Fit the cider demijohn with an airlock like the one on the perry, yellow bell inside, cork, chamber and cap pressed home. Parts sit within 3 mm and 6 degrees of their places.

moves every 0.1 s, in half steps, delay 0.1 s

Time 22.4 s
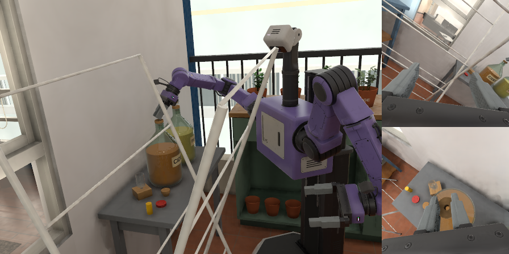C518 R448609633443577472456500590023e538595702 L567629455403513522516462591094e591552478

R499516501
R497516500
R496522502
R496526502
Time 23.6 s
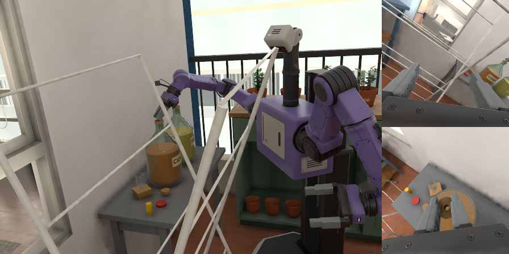C518 R448611633441575471456500590023e539597703 L567629455403513522516461591094e591552478

R510458468500510497500
R503458449501514496500
R485476430500520494500
R470498419501524493500
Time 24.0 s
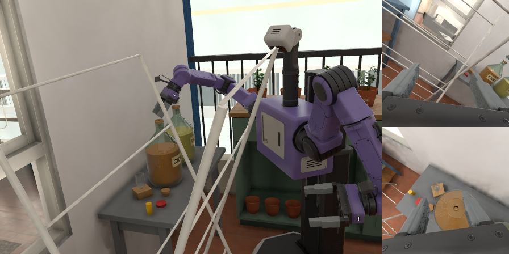C518 R449604627441577475462500592061e537591700 L567629455403513522516462591094e591552478

R456526414501532490500
R448550418501536490500
R443574429499540489500e429470409
R442590442499542489500e430488410
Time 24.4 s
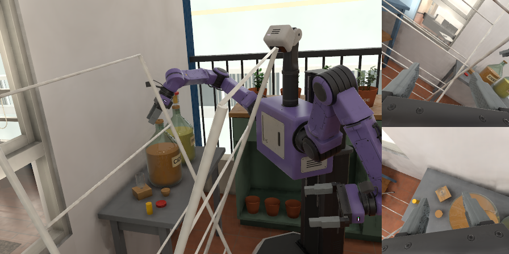C518 R441609613442580487480501598061e526579687 L567629455403513522516462591094e591552478

R444600455499544489500e433502413
R446606462499544489500
R449612470499542489500
R452616476501540490500
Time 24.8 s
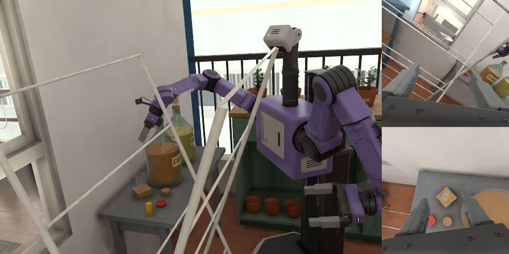C518 R431626605447585502507502600061e514578671 L567629455403513522516462591094e591552478

R458620484501536490500
R464616489501532490500
R473600494501526493500
R481580497500518497500
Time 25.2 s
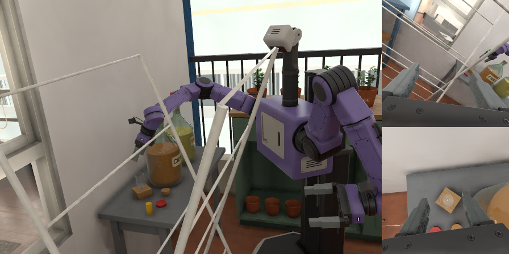C518 R424647602455588513528500596061e505584657 L567629455403513522516462591094e591552478

R492556500500510500500
R496536502500506500500
R499518501
hold
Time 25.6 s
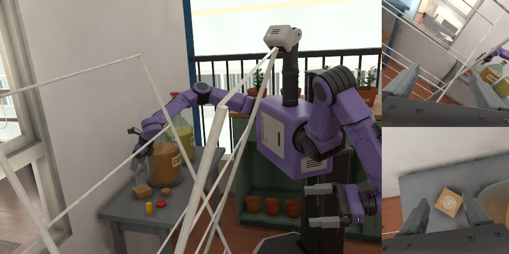C518 R422656601457589516535500594061e502589653 L567629455403513522516462591094e591552478

hold
hold
R501522501
R501544501
R501566501
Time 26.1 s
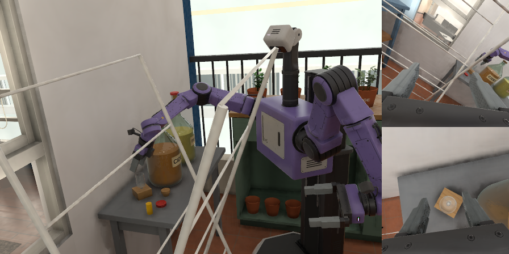C518 R422657601456589516535500594061e502590652 L567629455403513522516462591094e591552478

R500572503499502499500
R501562501
R501544501
R503524500
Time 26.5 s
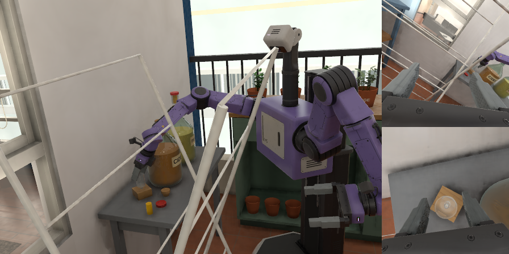C518 R423669602457589516535500594061e500595652 L567629455403513522516462591094e591552478

hold
hold
hold
R500500500500500500460
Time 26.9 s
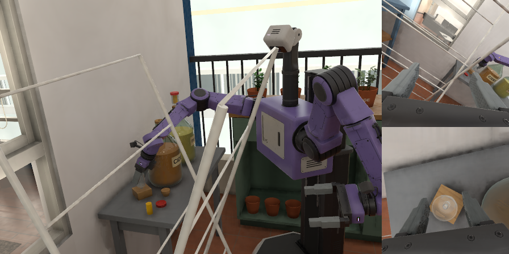C518 R423672602457589516536500593061e500597652 L567629455403513522516462591094e591552478

R500500500500500500460
R500500500500500500460
R500500500500500500490
R500500500500500500490
R500500500500500500490
R500498500
R500484500
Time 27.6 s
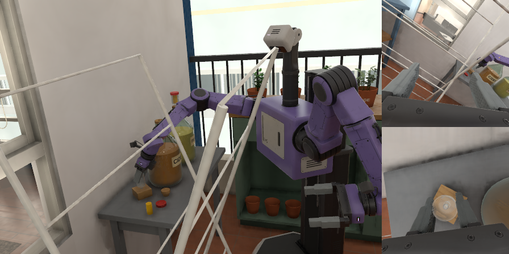C518 R423672602457589516536500593039e500597652 L567629455403513522516462591094e591552478

R500466500
R501442501500498500500
R502422504500496500500
R505398510500492500500
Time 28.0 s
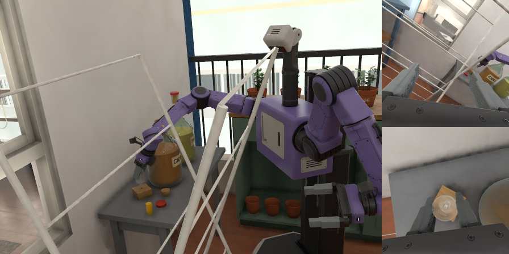C518 R423666602457589516535500594039e501594652 L567629455403513522516462591094e591552478

R509382517500490500500
R514372521500488500500
R518372525500486500500
R518372527500484500500
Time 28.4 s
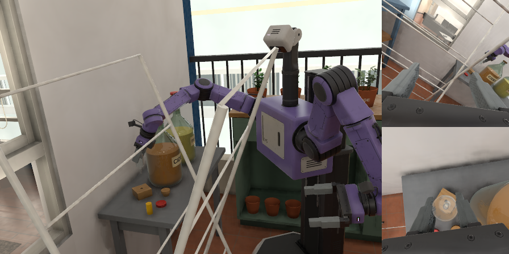C518 R425645604456589513529500596039e505586657 L567629455403513522516462591094e591552478

R521374530501482499500
R523374534501482499500
R527374538501480499500
R530376541500480500500
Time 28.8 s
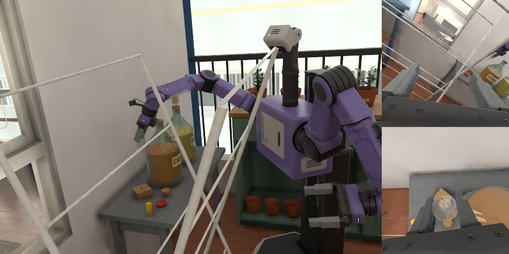C518 R428623610455589508518500598039e511577664 L567629455403513522516462591094e591552478

R535380545500480500500
R538386550500482500500
R543392557501482499500
R549406566501484499500
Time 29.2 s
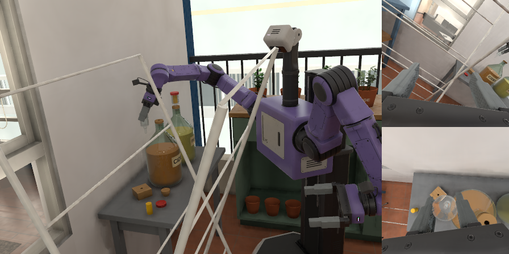C518 R435602618454589503506500600039e519571671 L567629455403513522516462591094e591552478

R553424570501486499500
R552456568500490500500
R547486559
R533510544501496499500
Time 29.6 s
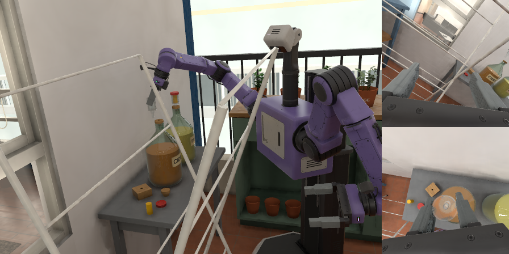C518 R444590629453588499498500600039e528569680 L567629455403513522516462591094e591552478

R524520527501496499500
R513520515
R506518508
hold
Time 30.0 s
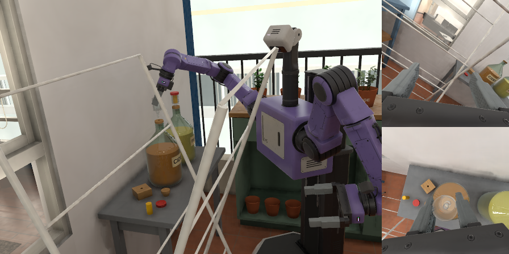C518 R448593634454589498496500600039e532573687 L567629455403513522516462591094e591552478

hold
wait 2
R503502500
R503504500
R503510500
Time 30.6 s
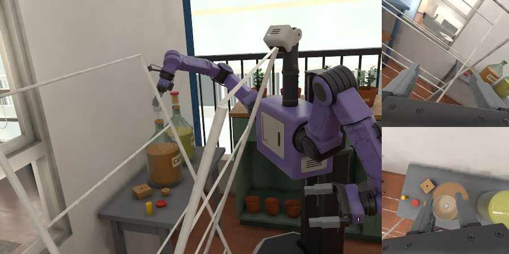C518 R448594634454589498496500600039e532573688 L567629455403513522516462591094e591552478

R500516500
R500524500
R500528500
R500530500
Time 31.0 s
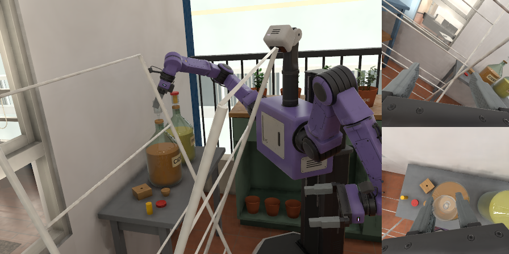C518 R448596634454589498496500600039e532575689 L567629455403513522516462591094e591552478

R500528500
R500524500
R499520501
R496518502
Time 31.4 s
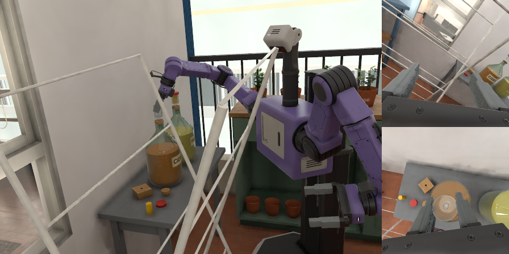C518 R448601634454589498496500600039e532577690 L567629455403513522516462591094e591552478

R494522503
hold
hold
hold
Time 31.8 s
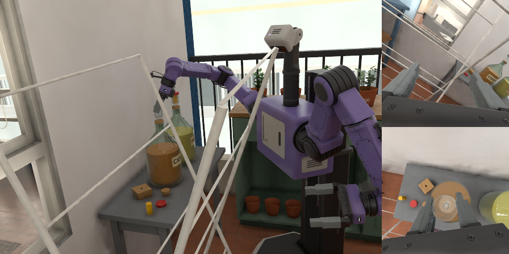C518 R448602634453588498496500600039e532577690 L567629455403512522516461591094e591552478

R496512502
R499504501
R500500500
R503496500
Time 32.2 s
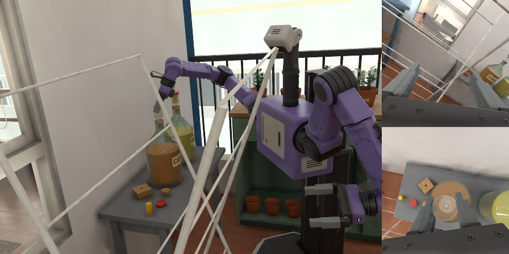C518 R448602634454589498496500600039e532577690 L567629455403513522516461591094e591552478

hold
hold
hold
R503496500500500500524
hold
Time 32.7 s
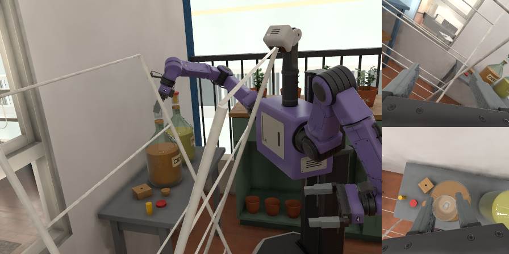C518 R448602634454589498496500600039e532577690 L567629455403513522516462591094e591552478

hold
hold
R503490500
R513476501500498500500
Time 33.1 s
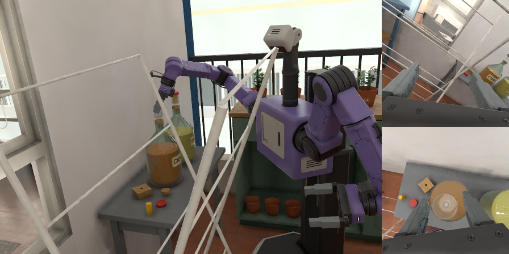C518 R448601634454589498496500600063e532577690 L567629455403513522516462591094e591552478

R525450499500496500500
R541426494500494500500
R549412485500494500500e515472489
R554412470500492500500e508472485
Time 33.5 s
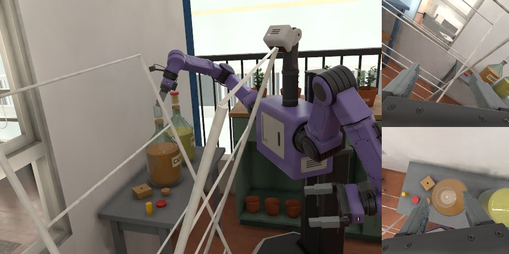C518 R453592633454589497494500600063e534574690 L567629455403513522516462591094e591552478

R547430457500492500500e500474479
R535456443500492500500
R521492430501492499500
R506528413501490499500
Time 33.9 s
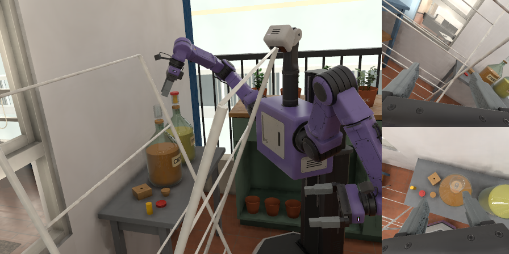C518 R461581626454588495489500599063e535570687 L567629455403513522516462591094e591552478

R492558404500488500500
R482580400499486499500
R475592402497484500497
R471600407497484500500
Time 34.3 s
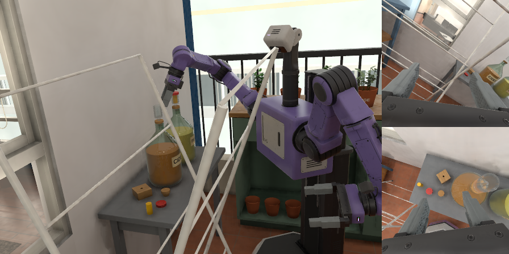C518 R459590609455589492482499598063e529568681 L567629455403513522516462591094e591552478

R467604411499482501500
R466606415499482501500
R465608417499482501496
R465608420499484501500
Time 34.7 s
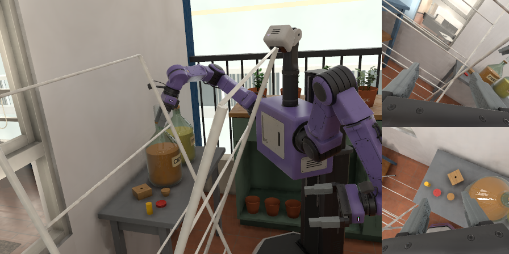C518 R454608594456589488472499596055e520572673 L567629455403513522516462591094e591552478

R463610421499484501497
R462612425499484501500
R461614427497484500500
R461614430499484501500
